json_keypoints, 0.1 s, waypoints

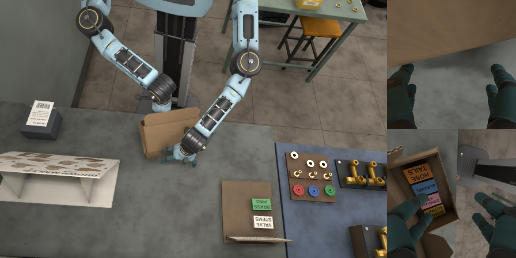R 425 69 187, -25 -5 -97, -95 -18 26, 69, tips 18 -42 131, 19 42 131, -19 42 131, -19 -39 132. L 559 176 56, -2 -18 -98, -18 97 -17, 112, tips 19 66 131, 19 -64 132, -19 -66 131, -19 66 131. Base. Camera 934 198 1062, -46 1 -89, -21 97 12
{"right": {"points": [455.1, 75.1, 302.8, 466.6, 77.0, 175.5, 382.6, 61.2, 198.4], "thumb": [18.3, -42.4, 131.0], "index": [18.6, 42.3, 130.8], "middle": [-18.6, 42.2, 131.0], "ring": [-18.6, -39.3, 131.7]}, "left": {"points": [560.9, 197.3, 174.0, 546.9, 239.9, 44.7, 570.7, 112.3, 67.2], "thumb": [18.6, 66.3, 131.0], "index": [18.6, -64.2, 131.7], "middle": [-18.6, -66.3, 131.0], "ring": [-18.6, 65.7, 131.1]}, "base": [0.0, 0.0, 0.000]}

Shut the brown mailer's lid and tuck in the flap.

{"right": {"points": [458.8, 74.4, 302.6, 469.7, 75.8, 175.2, 385.9, 60.4, 198.4], "thumb": [18.3, -42.6, 131.0], "index": [18.6, 43.2, 130.7], "middle": [-18.6, 42.5, 131.0], "ring": [-18.6, -43.5, 130.5]}, "left": {"points": [557.2, 194.5, 170.9, 547.1, 237.6, 41.3, 570.3, 109.9, 64.0], "thumb": [18.8, 66.2, 131.1], "index": [18.6, -67.2, 130.7], "middle": [-18.6, -66.2, 131.1], "ring": [-18.6, 65.5, 131.4]}, "base": [-0.2, -0.2, 0.000]}
